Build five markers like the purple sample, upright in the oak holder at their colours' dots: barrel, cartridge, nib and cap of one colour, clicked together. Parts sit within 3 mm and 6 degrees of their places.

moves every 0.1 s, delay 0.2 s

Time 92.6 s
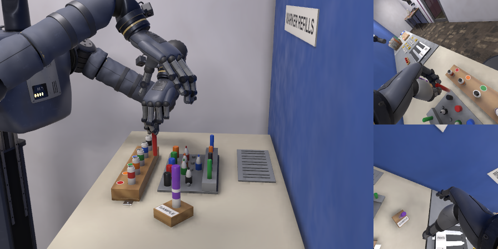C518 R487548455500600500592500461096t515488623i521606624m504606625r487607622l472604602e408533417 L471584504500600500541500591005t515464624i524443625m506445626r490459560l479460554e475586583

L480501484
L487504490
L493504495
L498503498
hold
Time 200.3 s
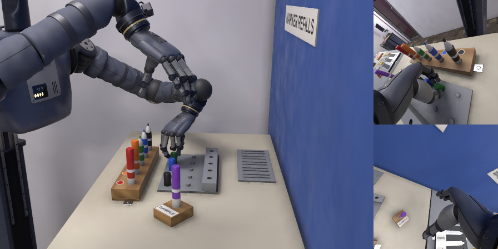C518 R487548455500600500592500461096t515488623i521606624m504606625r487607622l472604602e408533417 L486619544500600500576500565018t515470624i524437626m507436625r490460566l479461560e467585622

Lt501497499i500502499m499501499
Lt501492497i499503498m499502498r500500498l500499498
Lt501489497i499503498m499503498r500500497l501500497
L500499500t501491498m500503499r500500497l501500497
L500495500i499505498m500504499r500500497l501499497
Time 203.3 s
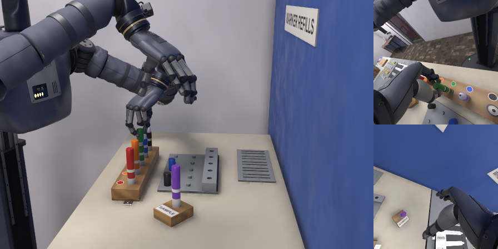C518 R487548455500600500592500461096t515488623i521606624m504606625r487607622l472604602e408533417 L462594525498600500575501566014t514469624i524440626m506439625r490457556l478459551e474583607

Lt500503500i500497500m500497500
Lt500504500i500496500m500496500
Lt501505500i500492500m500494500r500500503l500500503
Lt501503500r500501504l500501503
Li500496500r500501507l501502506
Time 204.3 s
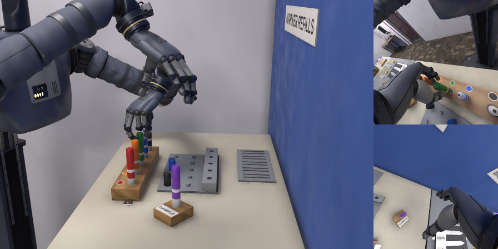C518 R487548455500600500592500461096t515488623i521606624m504606625r487607622l472604602e408533417 L463594525498600500575501566029t515475625i524431626m506431626r491460564l478460558e474583607

L495490497l500500501
L493493495
L492496493
L492499493
L494502495
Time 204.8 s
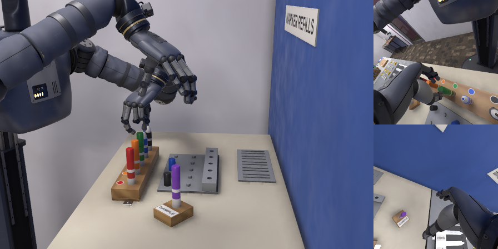C518 R487548455500600500592500461096t515488623i521606624m504606625r487607622l472604602e408533417 L460589524499600500575501566029t515475625i524431626m506431626r491460566l478461560e476581603

L496505497
L498507499
L499509500
L500512500
L501515500
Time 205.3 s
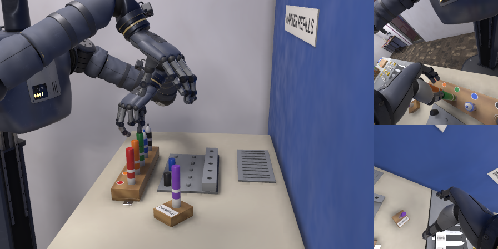C518 R486548455500600500592500461096t515488623i521606624m504606625r487607622l472604602e408533417 L458591522499600500575501566029t516475624i524431626m506431626r491460566l478461560e476582602

L502518500
L502521500t497504502
L502521500t496506502
L501521500500501502500t496508503
L502516500t495512504
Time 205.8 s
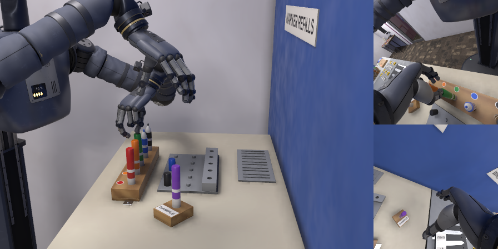C518 R486548455500600500592500461096t515488623i521606624m504606625r487607622l472604602e408533417 L458591522500600500575500566022t518468622i524431626m506431626r491460566l478461560e476583602

L502510500t495514504
L502504500t494515504
L502498500t495515503
L501494500
L500490500t499504500
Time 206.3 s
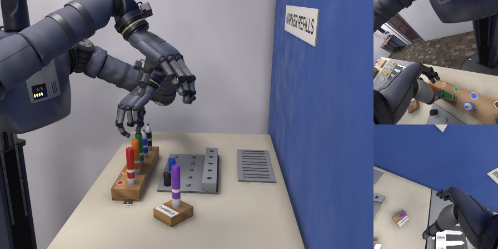C518 R486548455500600500592500461096t515488623i521606624m504606625r487607622l472604602e408534417 L458591522500600501576499566032t514478625i524431626m506431626r491460566l478461560e476582602

L499492500t502494499
L499496500t503492499
Lt503493499
hold
hold
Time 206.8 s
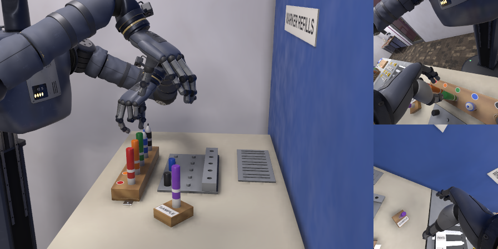C518 R486548455500600500592500461096t515488623i521606624m504606625r487607622l472604602e408533417 L458588522499600500576501565032t514478625i524431626m506431626r491460566l478461560e477581601

L502497501
L507493503
L517492507
L528496510
L537506514
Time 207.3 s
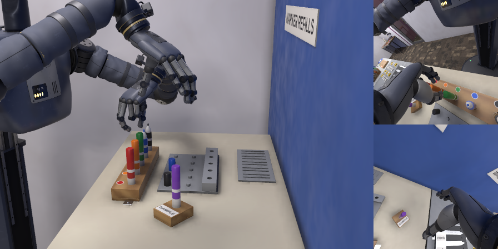C518 R486548455500600500592500461096t515488623i521606624m504606625r487607622l472604602e408533417 L460586522499600500576501565030t515476625i524431626m506431626r491460566l478461560e478579602

L541516516500500499500
L538527514
L531534512
L522538508
L514537505
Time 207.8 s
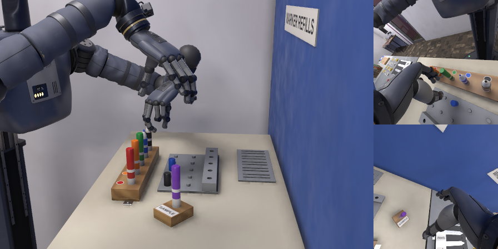C518 R487548455500600500592500461096t515488623i521606624m504606625r487607622l472604602e408533417 L479593530499600500576501566030t515476625i524431626m506431626r491460566l478461560e475580609

L507531503500500499500
L503524501
L501517500
L501510500
L500504500
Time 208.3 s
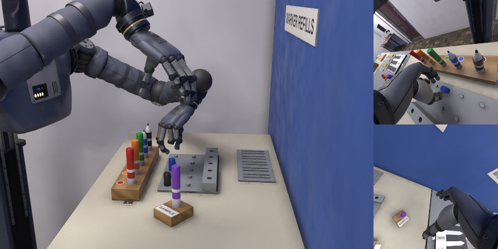C518 R487548455500600500592500461096t515488623i521606624m504606625r487607622l472604602e408533417 L485610532499600500576500566030t515476625i524431626m506431626r491460566l478461560e472585611

hold
L499500500
hold
hold
L500503500
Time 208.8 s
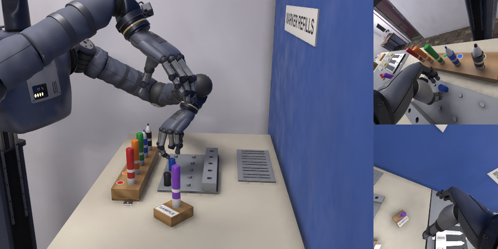C518 R487548455500600500592500461096t515488623i521606624m504606625r487607622l472604602e408533417 L485612532500600500576500565030t515476625i524431626m506431626r491460566l478461560e471586611

L499506499
L499507499
L500507500500500499500
L500509500
L499511500t500494500i499506500m500505500
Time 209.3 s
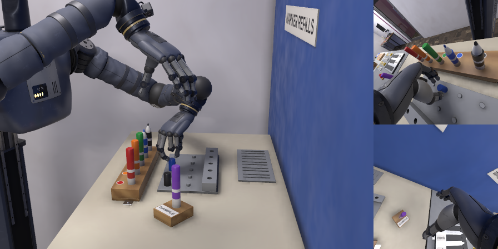C518 R487548455500600500592500461096t515488623i521606624m504606625r487607622l472604602e408533417 L485614531500600500576500566030t515476625i524431626m506431626r491460566l478461560e471587611

L499509500i499507500
L500506500t500494499i500507499m500506499
Lt500494499i500507499m500506499
Lt500495500i500506500m500505500
Lt500501500i500501500m500499500
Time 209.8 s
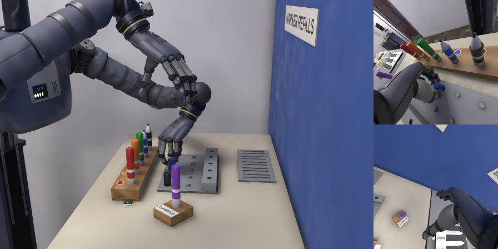C518 R487548455500600500592500461096t515488623i521606624m504606625r487607622l472604602e408533417 L485619531500600500576500565017t515469625i524438625m506437625r491460566l478461560e470588611

Lt500495498i499501499m500501499r500500499l501500499
Lt501490497i499503498m500503498r500500497l501500497
hold
L500499500t501492498i499505499m500504499r499500497l500500497
L500495500r499500497
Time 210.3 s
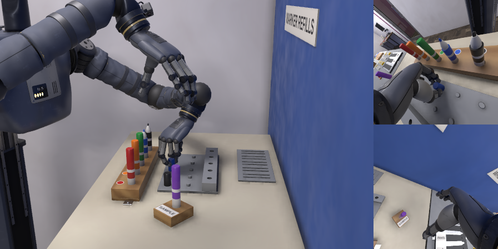C518 R487548455500600500592500461096t515488623i521606624m504606625r487607622l472604602e408533417 L485619531500600500576500565014t515468624i524439625m506438625r491460564l479461558e470588611

L499490500r500500497l500500498
L496482502r500500497l501499498
L492474504
L485467507r500499497l500499498e504487509
L479463509
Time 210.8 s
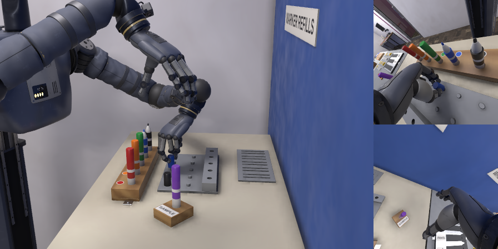C518 R487548455500600500592500461096t515488623i521606624m504606625r487607622l472604602e408533417 L484613532501600500576500565014t515468624i523440626m506439625r490460560l479460554e471586612

L475462510
L474464511500500501500r500499498l500499498
L475468510
L478473509
L481480508r499498499
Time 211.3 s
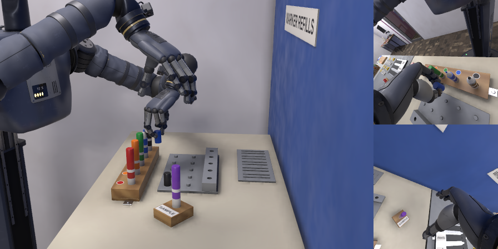C518 R486548455500600500592500461096t515488623i521606624m504606625r487607622l472604602e408533417 L472593537501600500575500566014t515468624i523440626m506439625r490459557l478459551e472579618

L484486507
L489494505
L494500503
L498502501
hold
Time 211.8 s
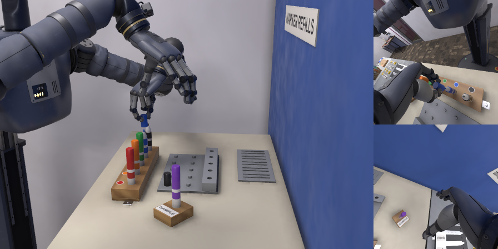C518 R486548455500600500592500461096t515488623i521606624m504606625r487607622l472604602e408533417 L464586541500600500576500566014t515468624i523440626m506439625r490457555l478458551e472577620

hold
hold
L501503500500500502500
L502507501500500504500
L502509501
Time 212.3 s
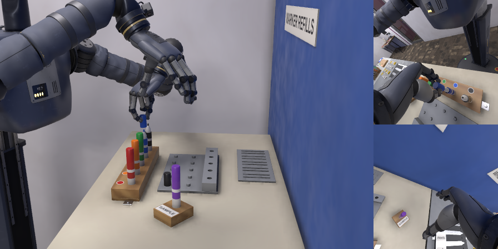C518 R486548455500600500592500461096t515488623i521606624m504606625r487607622l472604602e408533417 L463587541499600500575501566014t515468624i523440626m506439625r490457555l478458551e472578620

L501511501
L500514500
L499516500t500495499i500504499m500503499
L499513500t500498500i500501500m500501500
L500509500t500501500i500499500m500499500
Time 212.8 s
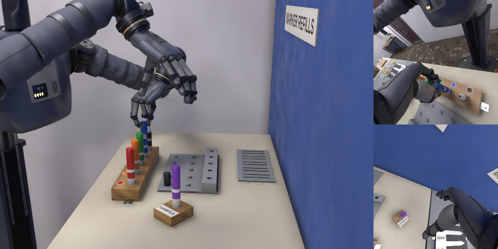C518 R486548455500600500592500461096t515488623i521606624m504606625r487607622l472604602e408533417 L464593541496600500575503566014t515468624i524440626m506439625r490457555l478458551e469581622

Lt500502500i499497500m500498500
Lt500503500i500496500m500496500
Lt500504500i500496500m500495500
Lt500504500i500494500m500495500r500502504l500502504
Lt500503500l500501503
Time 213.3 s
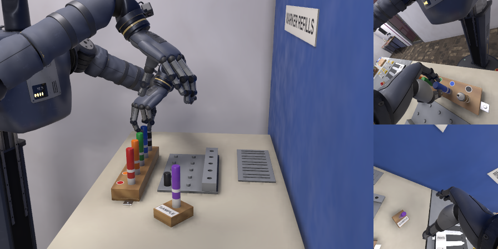C518 R487548455500600500592500461096t515488623i521606624m504606625r487607622l472604602e408533417 L464596541496600500575503566022t515472625i523435626m506434625r490457555l478458551e469581623

Lr500502507l501502506
Lr500500504l501500503
L500495500r500500502l500500503
L499490500r500500502l500500502
L499488499
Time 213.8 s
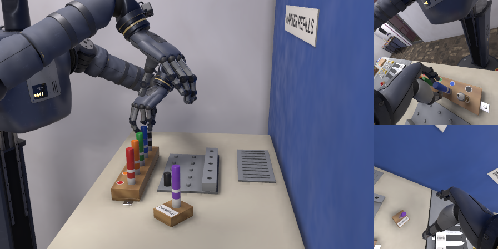C518 R487548455500600500592500461096t515488623i521606624m504606625r487607622l472604602e408533417 L464595541496600500575503566028t515475625i523431626m506431625r490459563l478460557e469581623

L498488498r500500502
L496490497r500500502l501500501
L493493495
L491496493r500501501
L491499493
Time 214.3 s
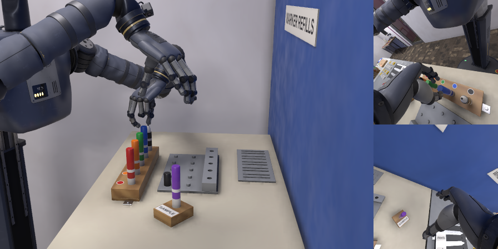C518 R487548455500600500592500461096t515488623i521606624m504606625r487607622l472604602e408533417 L462589540497600500575503566029t515475625i523431626m506431625r490459565l479460559e471580620

L493502495
L496505497
L499507498
L500509500
L500512500t500501500
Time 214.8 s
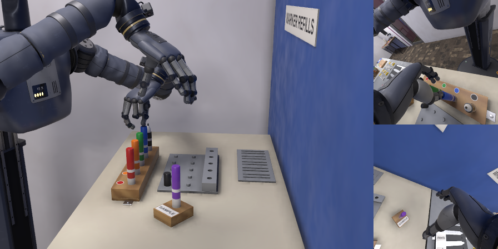C518 R486548455500600500592500461096t515488623i521606624m504606625r487607622l472604602e408533417 L459590537497600500575503566028t515474624i523431626m506431625r490460566l479460559e471581618

L500516500
L501518500t499504501
L501520500t498506502
L501521500t498507503
Lt497513504
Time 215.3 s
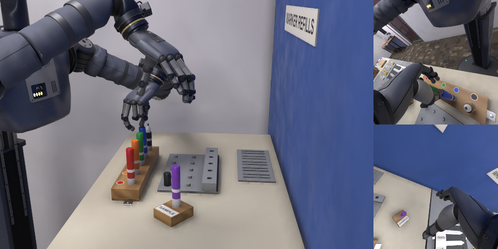C518 R486548455500600500592500461096t515488623i521606624m504606625r487607622l472604602e408533417 L459592537498600500575501566020t517466621i523431626m506431625r490460566l479460559e471581618

L502514501t496519506
L502507502t495525507
L503500502t495529507
L503496501t495529505
L502493501499500501500t496523502
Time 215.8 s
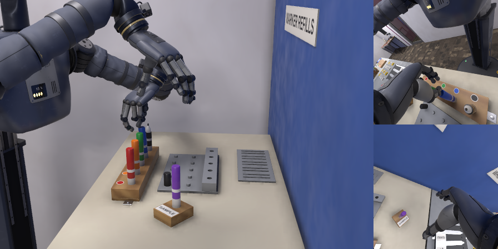C518 R486548455500600500592500461096t515488623i521606624m504606625r487607622l472604602e408533417 L458591537497600500576502566024t516470624i523431626m506431625r490460566l479460559e471581618

L501491501t498510500
L500492500t501491499
Lt502485498
Lt502487498
hold
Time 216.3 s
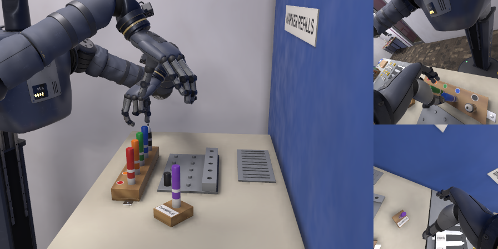C518 R486548455500600500592500461096t515488623i521606624m504606625r487607622l472604602e408533417 L459588537496600500575503566036t514482626i523431626m506431625r490460566l479460559e472580617

hold
hold
L500495499
L502491497
L508490490
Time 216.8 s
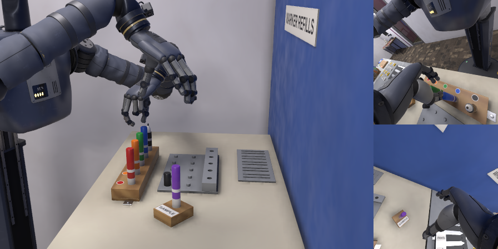C518 R487548455500600500592500461096t515488623i521606624m504606625r487607622l472604602e408533417 L459587537496600499575503566030t515476624i523431626m506431625r490460566l479460559e473579617

L514492481
L521500472500500499500
L526509466
L527517464500500499500
L526523465500500499500
